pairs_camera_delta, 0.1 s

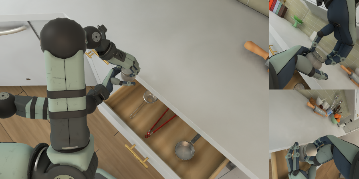R -26 -75 876, 8 45 89, 97 18 -17, 41, tips 14 13 105, 17 67 105, 4 66 106, -10 58 102. L -14 -60 903, 99 -15 5, 15 85 -50, 78, tips 13 6 104, 18 -86 105, 3 -84 105, -10 -85 103. Camera 1758, -8 -49 -87

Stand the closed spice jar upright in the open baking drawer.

R: position x=+1 y=+1 z=-1 rotation rx=-0.1 ry=-0.5 rz=-0.9 grip=-15 thumb thumb_x=+1 thumb_y=+30 thumb_z=-9 index index_x=-1 index_y=-20 index_z=-4 middle middle_x=+0 middle_y=-10 middle_z=-3 ring ring_x=+0 ring_y=-1 ring_z=+0 | L: position x=-44 y=+3 z=-2 rotation rx=+0.1 ry=+0.2 rz=-0.1 grip=-1 thumb thumb_x=+0 thumb_y=+0 thumb_z=+0 index index_x=+0 index_y=+1 index_z=+0 middle middle_x=+0 middle_y=+0 middle_z=+0 ring ring_x=+0 ring_y=+0 ring_z=+0
